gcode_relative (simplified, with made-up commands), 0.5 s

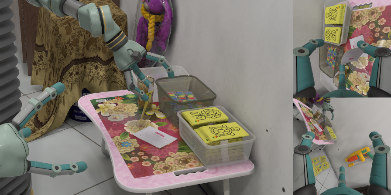R 484 -71 573, 17 98 -7, 91 -13 39, 142, tips 0 -82 147, 71 41 147, -71 41 147. L 421 480 435, 60 23 -76, -7 -94 -33, 91, tips 0 51 146, 51 -29 146, -45 -26 146. Camera 959 -681 1001, -39 81 -43, 89 45 3

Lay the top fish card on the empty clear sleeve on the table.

T1 G91 G1 X0.0 Y0.1 Z0.0
T2 G91 G1 X-11.1 Y56.7 Z-27.8 A-2.0 B4.9 C-8.7 S90.7
